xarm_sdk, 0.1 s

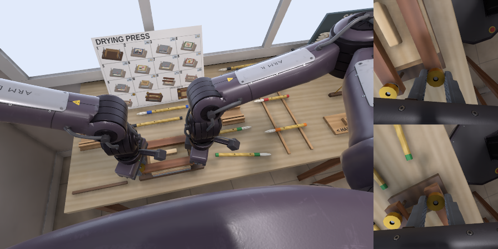R 330 -98 877, 0 0 -100, -93 38 0, 29. L 331 98 874, 0 0 -100, -91 42 0, 27. Base. Head -12 59. Camera 121 -14 1456, 50 -10 -86, -20 -98 0
right.set_servo_cartesian([330.4, -98.2, 876.7, 179.8, 0.2, -112.0])
right.set_gripper_position(225)
left.set_servo_cartesian([331.4, 98.3, 874.4, -179.9, 0.1, -114.9])
left.set_gripper_position(212)
base.move(0.0, 0.0, 0.0)
head.move(-11.6, 59.0)

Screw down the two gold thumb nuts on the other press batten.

right.set_servo_cartesian([331.4, -98.2, 876.2, 179.9, 0.2, -112.0])
right.set_gripper_position(141)
left.set_servo_cartesian([331.3, 98.4, 873.9, -180.0, 0.1, -122.4])
left.set_gripper_position(140)
head.move(-11.4, 58.8)
